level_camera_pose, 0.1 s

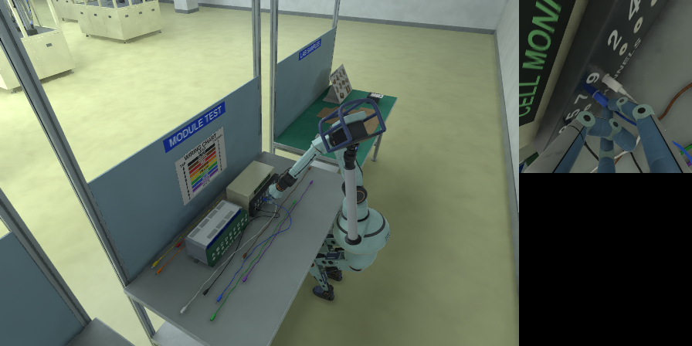R 33 1283 1405, -46 84 27, 74 54 -41, 18, tips 0 28 100, 7 8 147, -8 8 147. Base. Camera 1350, -1 61 79, 100 1 0
R508821601454584527574554459018t500500500i500500500m500500500 B500500500

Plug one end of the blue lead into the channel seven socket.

R507821602453584527573554459001i493486494m509487492
